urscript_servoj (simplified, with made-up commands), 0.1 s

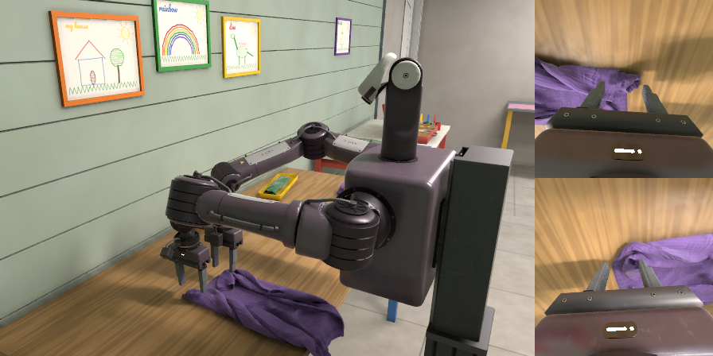R joints 99 11 -116 70 -68 19 60, 558 -51 829, -3 7 -100, -100 -1 3, 54. L joints 96 15 -111 69 -72 16 55, 568 82 830, -3 -6 -100, 100 0 -3, 68. Torso joints 661. Base. Camera -161 885 1486, 49 -81 -31, -86 -52 0
right: servoj([1.7281, 0.1971, -2.0197, 1.2300, -1.1782, 0.3382, 1.0522])
right: rq_move(131)
left: servoj([1.6821, 0.2686, -1.9409, 1.2036, -1.2535, 0.2727, 0.9586])
left: rq_move(98)
set_torso([0.661])
set_base([0.000, 0.000, 0.0000])

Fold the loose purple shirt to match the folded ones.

right: servoj([1.6880, 0.1502, -2.0441, 1.1385, -1.1847, 0.3801, 1.0131])
left: servoj([1.6421, 0.2098, -1.9672, 1.0860, -1.2603, 0.3255, 0.9053])
set_base([0.000, 0.000, 0.0001])
